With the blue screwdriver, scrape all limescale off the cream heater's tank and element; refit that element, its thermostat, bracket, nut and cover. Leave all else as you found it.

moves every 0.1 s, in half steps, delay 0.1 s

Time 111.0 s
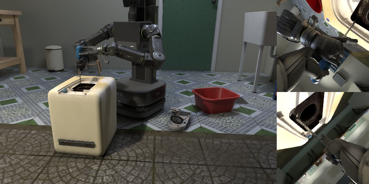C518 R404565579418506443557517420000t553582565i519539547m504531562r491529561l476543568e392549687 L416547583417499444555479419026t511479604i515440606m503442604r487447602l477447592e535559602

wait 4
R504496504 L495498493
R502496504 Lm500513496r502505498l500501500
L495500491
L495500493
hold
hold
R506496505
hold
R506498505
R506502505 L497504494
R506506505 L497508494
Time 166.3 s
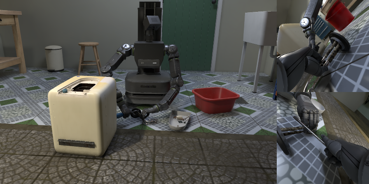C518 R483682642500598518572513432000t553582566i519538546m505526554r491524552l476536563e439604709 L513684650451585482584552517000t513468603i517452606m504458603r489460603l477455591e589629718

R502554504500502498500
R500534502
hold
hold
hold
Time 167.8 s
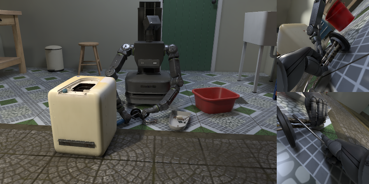C518 R485692644504597522576511436000t553582565i519538546m505526553r491524552l476536563e448610709 L513684650451585482584552517000t513468603i518452606m504458603r490460603l477455591e589629718

R503502488495510506500
R497500512498486504500
R492500531498468502500
R489500543500458500500
R489500545500456500500
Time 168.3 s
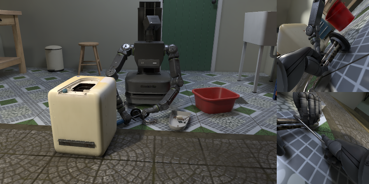C518 R485692642504598521572511432000t553582565i519538546m505526553r491524552l476536563e448610708 L513684650451585482584552517000t513468603i518453605m504458604r490461602l477455591e589629718

R493502523498478502500
R498504496497504506500
R505506472495528507500
R507506459495540507500
R509506459493540507500
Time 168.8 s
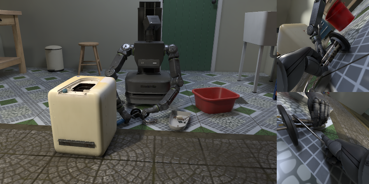C518 R484692645503597522579511439000t553582565i519538546m505525553r491524552l476536563e447610709 L513684650451585482584552517000t513468603i518453605m504458604r490461602l477455591e589629718

R506504468495530506500
R501502492495506506500
R496500518498482504500
R492500537498462502500
R489500545500454500500
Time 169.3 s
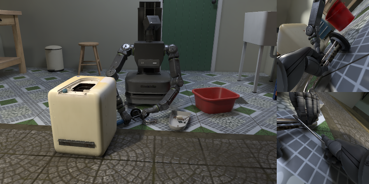C518 R485692641505598521569511429000t553582565i519538546m505526553r491524552l476536563e449610708 L513684650451585482584552517000t513468603i518453605m504458604r490461602l477455591e589629718

hold
R494504515498484502500
R499506490497510506500e501494494
R505506470495528507500
R507504457495542507500
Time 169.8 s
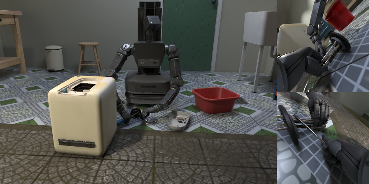C518 R484692646503597522580511441000t553583564i519538546m505525553r491524552l476536563e447610709 L513684650451585481584552517000t513468603i518453605m504458604r490461602l477455591e589629718

R509504455493544507500
R505502476495524506500
R500502504496496504500
R493500527498472502500
R489500541500458500500
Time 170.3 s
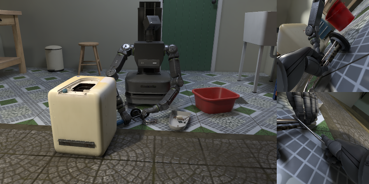C518 R486692640505598520567512427000t553582565i519538546m505525553r491524552l476536563e449610708 L513684650451585482584552518000t513468603i518453605m504458604r490461602l477455591e589629718

R489500543500458500500
R490502535500466500500
R492504513498488504500
R497504494496508504500
R496504496496506504500
